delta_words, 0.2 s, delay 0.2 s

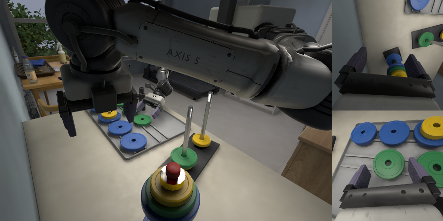R -77 423 751, -50 50 -70, -81 0 58, 94. L -113 172 274, -13 97 22, 86 0 51, 94. Base. Camera 479, 3 48 88, 100 -6 0

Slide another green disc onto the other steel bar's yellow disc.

R left 1 down 12 near 3 L right 0 B500500500
